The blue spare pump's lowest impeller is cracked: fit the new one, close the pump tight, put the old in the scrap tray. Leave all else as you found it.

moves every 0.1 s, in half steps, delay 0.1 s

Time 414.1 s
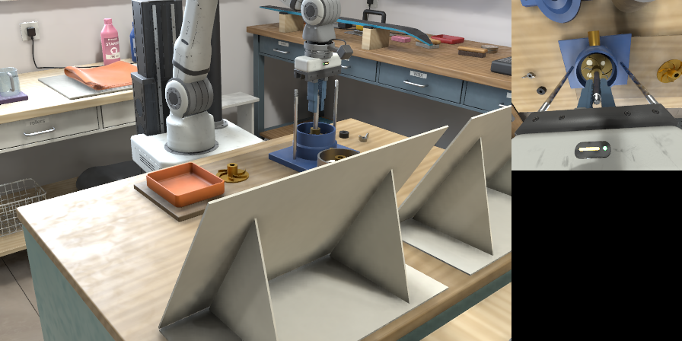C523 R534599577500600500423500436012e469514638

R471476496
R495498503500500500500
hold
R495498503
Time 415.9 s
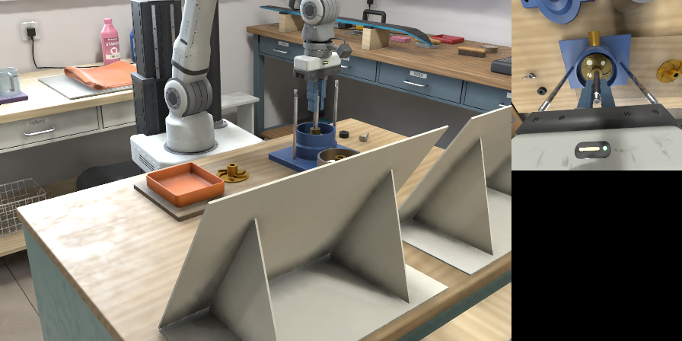C523 R534599577500600500423500436015e469514638

R500500500500500500540
R498498501500500500536
hold
hold
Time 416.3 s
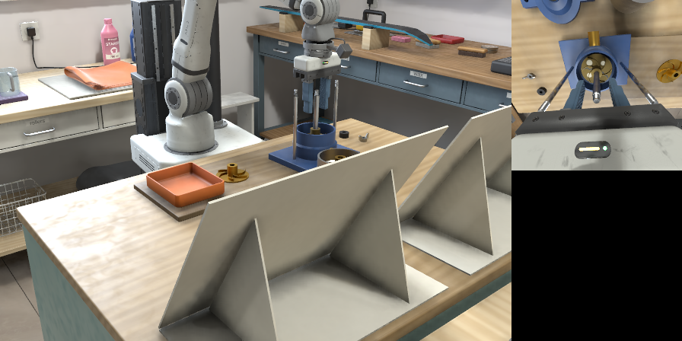C523 R534599577500600500423500436046e469514638

R500500500
R500498500
R498480501502500499500
R496456500
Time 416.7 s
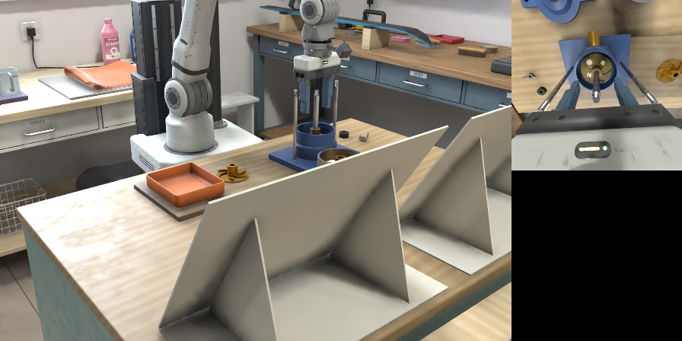C523 R534598577500600500423500436060e469514638

R496426500
R499410503
R516418530500502500500
R534446562
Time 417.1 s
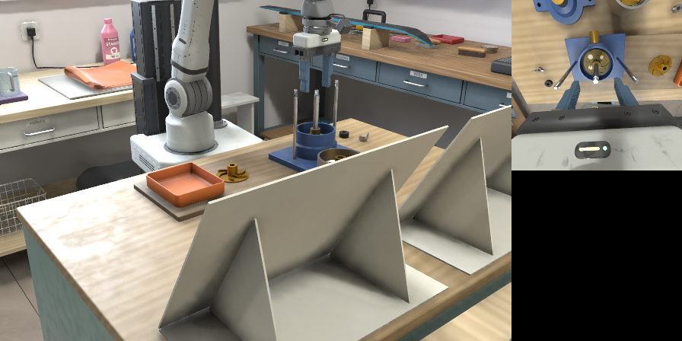C523 R534582579501600500423501436060e466513641

R547484584501502502500
R551514589501504502500
R548542583
R543562577500504500500
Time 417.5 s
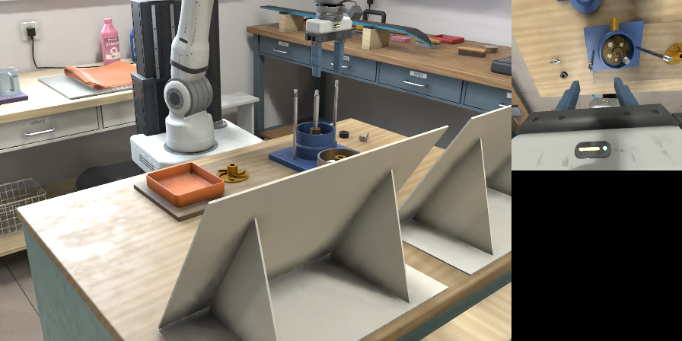C523 R543581594500600500422500438060e466513644

R534580562
R528592549502502499500
R520600537
R514604529502502499500
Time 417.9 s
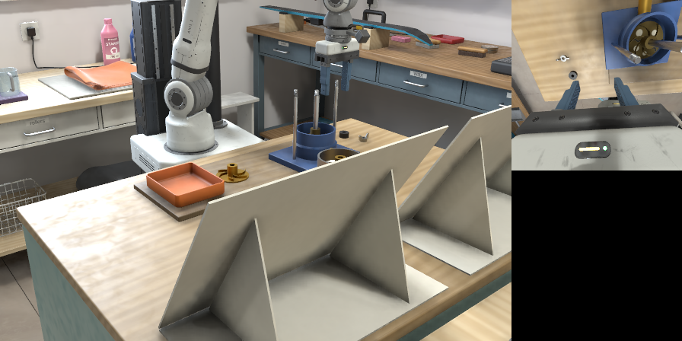C523 R550598606500600500421500439060e470513646

R509606518
R504604509
R502588504
R499566503
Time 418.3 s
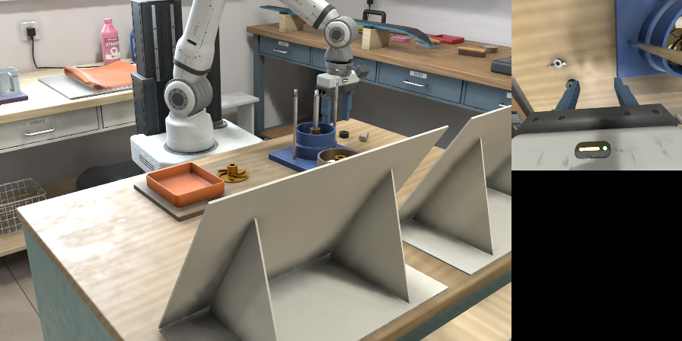C523 R551621609500600501420501440060e479516642

R498542501
R500526500
R500514500
hold
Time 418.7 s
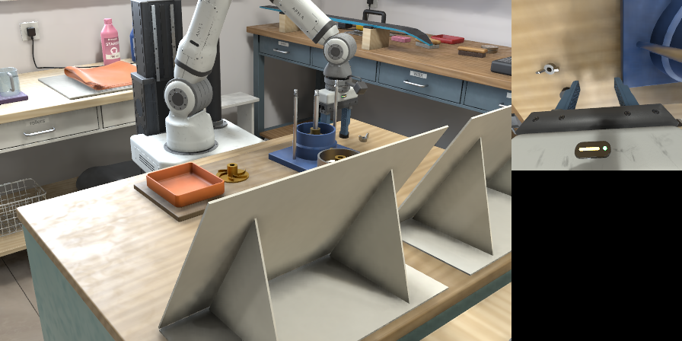C523 R551628609500600501420501440060e481517641

hold
hold
R494500496498500501500
R490502494
R486502493
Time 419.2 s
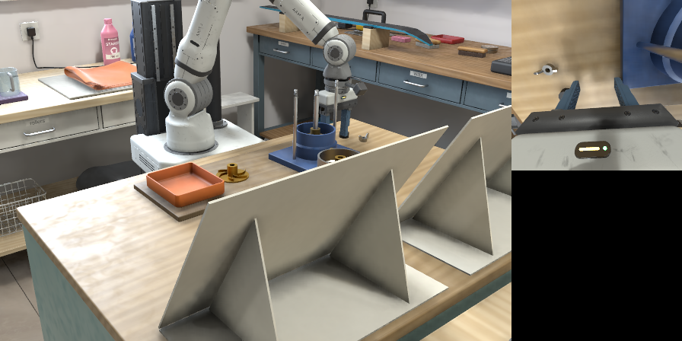C523 R551628609500600500420500440060e481517641

R482502495
R477502493
R471502494
R466502494499502503500
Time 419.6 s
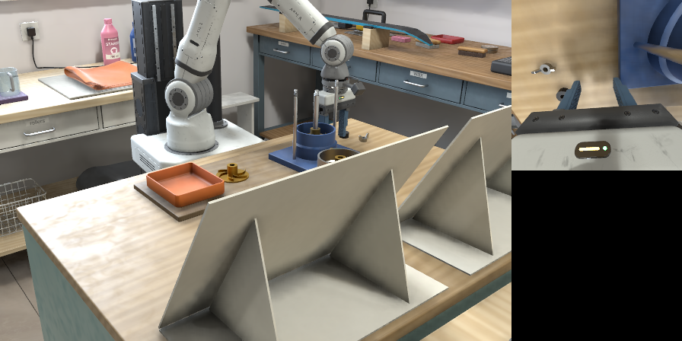C523 R550628608502600500421502439055e479517641

R462502494
hold
R472502491
hold
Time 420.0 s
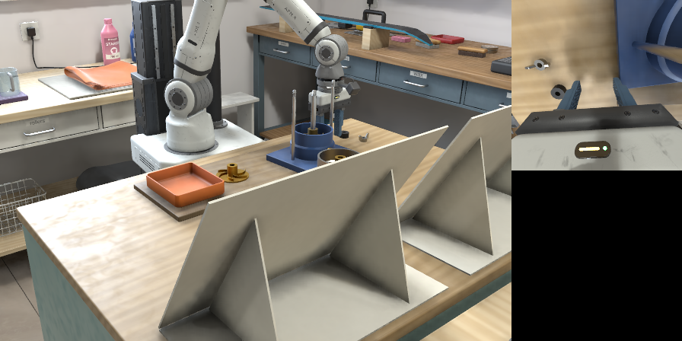C523 R547628608502600500421502438056e478516642

hold
R480502492
R478502491
R469502490
R460502490
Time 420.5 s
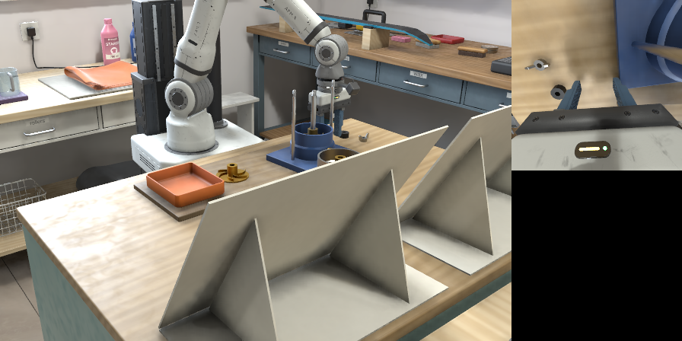C523 R547628608502600500421502438055e477516642

R451502490
R451502490
R457502489
R460502490
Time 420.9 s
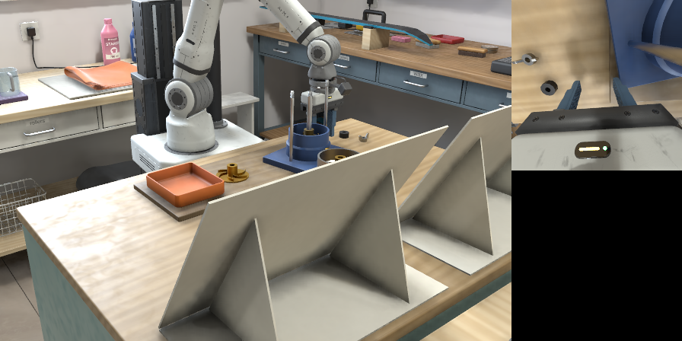C523 R541628608502600500421502439056e473515643

R466502489
hold
hold
hold
